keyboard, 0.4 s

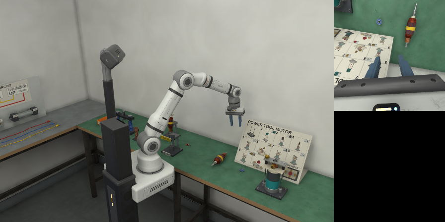R 421 817 1723, 12 99 -1, -89 11 45, 43. Base. Camera 1899, -1 38 92, 100 3 0

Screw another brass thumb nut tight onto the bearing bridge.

> a31 f5 w58 k1 q16 l2
